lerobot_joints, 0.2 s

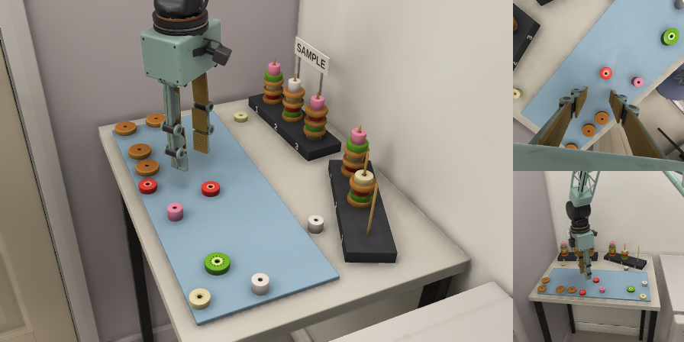R joints 51 49 100 -2 31 97, 537 -626 81, -1 -1 -100, -56 83 -1, 58. Torso joints 222. Camera -300 -356 659, 73 -36 -58, -42 -91 2
{"j1.pos": 50.6, "j2.pos": 48.7, "j3.pos": 99.5, "j4.pos": -1.6, "j5.pos": 31.4, "j6.pos": 96.5, "grip.pos": 33, "t1.pos": 221.9}

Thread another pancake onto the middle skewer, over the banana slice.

{"j1.pos": 47.3, "j2.pos": 49.0, "j3.pos": 100.3, "j4.pos": 0.4, "j5.pos": 30.9, "j6.pos": 103.7, "grip.pos": 33, "t1.pos": 221.9}
